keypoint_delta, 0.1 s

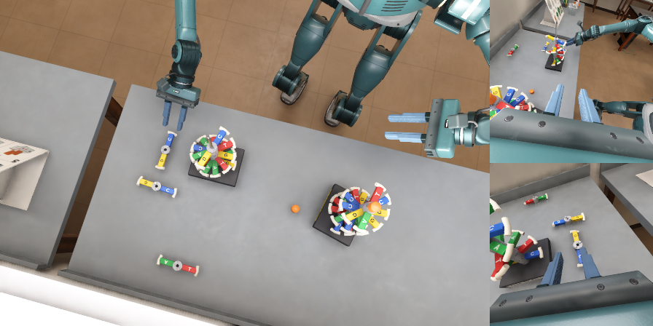R -200 1008 325, -26 62 -74, -95 0 33, 33. L 331 752 237, -79 58 21, 26 0 96, 30. Base. Camera 1110, 1 98 20, 100 -1 0

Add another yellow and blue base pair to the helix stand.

R482528496504498497503499495 L500500500 B500500500
